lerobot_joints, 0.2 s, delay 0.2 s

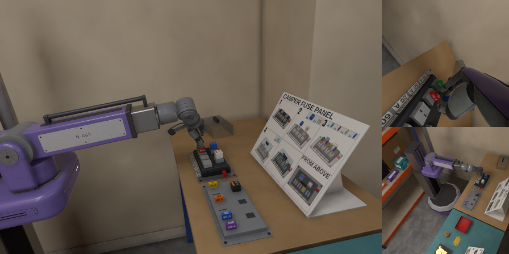R joints 3 94 58 38 -76 -102, 655 79 96, 39 -2 -92, 4 100 -1, 19, tips 15 31 122, 23 64 123, 7 64 123, -8 30 74, -18 31 65. Torso joints 600. Base. Camera 440 -820 530, 18 92 -36, 97 -23 -9
{"j1.pos": 3.1, "j2.pos": 94.0, "j3.pos": 58.3, "j4.pos": 38.3, "j5.pos": -75.5, "j6.pos": -102.0, "grip.pos": 20, "thumb_x.pos": 14.7, "thumb_y.pos": 30.6, "thumb_z.pos": 122.1, "index_x.pos": 23.5, "index_y.pos": 64.1, "index_z.pos": 122.9, "middle_x.pos": 6.7, "middle_y.pos": 64.0, "middle_z.pos": 122.6, "ring_x.pos": -8.4, "ring_y.pos": 30.5, "ring_z.pos": 73.8, "little_x.pos": -17.8, "little_y.pos": 31.0, "little_z.pos": 65.3, "t1.pos": 600.1, "forward.pos": 0.0, "left.pos": 0.0, "turn_left.pos": 0.0}

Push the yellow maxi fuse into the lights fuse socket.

{"j1.pos": 10.2, "j2.pos": 97.6, "j3.pos": 60.9, "j4.pos": 39.5, "j5.pos": -82.5, "j6.pos": -105.0, "grip.pos": 19, "thumb_x.pos": 14.8, "thumb_y.pos": 30.5, "thumb_z.pos": 122.2, "index_x.pos": 23.5, "index_y.pos": 63.8, "index_z.pos": 122.9, "middle_x.pos": 7.1, "middle_y.pos": 63.7, "middle_z.pos": 122.3, "ring_x.pos": -8.4, "ring_y.pos": 31.2, "ring_z.pos": 78.0, "little_x.pos": -18.1, "little_y.pos": 31.9, "little_z.pos": 70.2, "t1.pos": 600.1, "forward.pos": -0.2, "left.pos": 0.1, "turn_left.pos": 0.0}
